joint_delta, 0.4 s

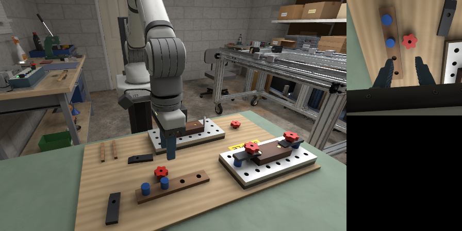R joints 2 47 77 0 56 86, 704 -20 121, -1 0 -100, -100 -5 1, 38. Torso joints 577. Base. Camera 1048 -112 404, -84 26 -47, 30 95 -1

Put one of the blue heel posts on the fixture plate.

R516580424499492485500 B500500500
